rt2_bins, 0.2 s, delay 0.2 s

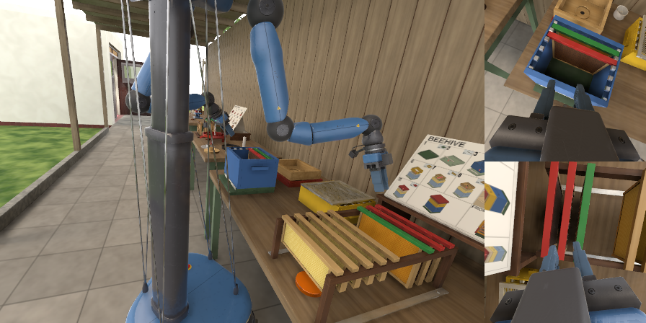R 330 -617 955, -8 -39 -92, -97 22 -1, 28. L 352 142 1014, 62 -19 -76, -29 -96 0, 36. Base. Camera -564 -690 1227, 75 59 -29, 64 -76 9

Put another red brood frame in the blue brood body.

0 120 107 119 129 128 109 178 126 129 126 128 127 131 158 128 128 128
